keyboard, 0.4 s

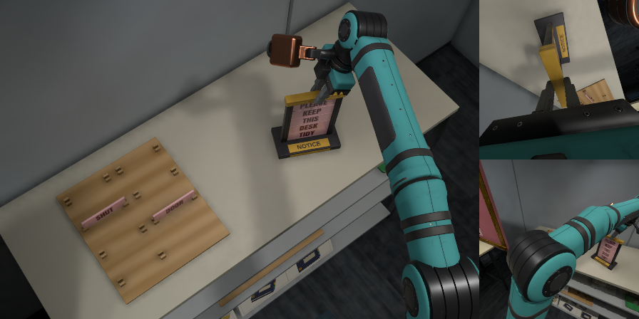R 212 1223 819, -30 95 -6, 21 0 -98, 20. Camera 2244, 2 89 46, 100 -2 0

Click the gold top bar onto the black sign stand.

> f13 x20
